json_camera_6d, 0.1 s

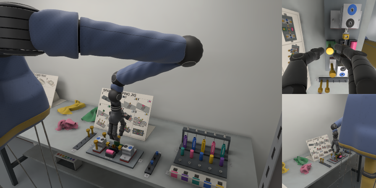R -137 252 1114, 3 93 38, -47 34 -81, 28, tips 0 -26 176, 15 25 178, -15 24 178. Base. Camera 1543, -3 -92 -38
{"arm": {"position": [-0.137, 0.252, 1.114], "rotation": [0.883, 0.155, -0.442, -0.468, 0.344, -0.814], "gripper": 0.028, "thumb": [0.000, -0.026, 0.176], "index": [0.015, 0.025, 0.178], "middle": [-0.015, 0.024, 0.178]}, "base": [0.000, 0.000, 0.000]}

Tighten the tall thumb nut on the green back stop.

{"arm": {"position": [-0.138, 0.252, 1.115], "rotation": [0.998, -0.005, -0.057, -0.051, 0.377, -0.925], "gripper": 0.029, "thumb": [0.000, -0.026, 0.176], "index": [0.015, 0.025, 0.178], "middle": [-0.015, 0.024, 0.178]}, "base": [0.000, 0.000, 0.000]}
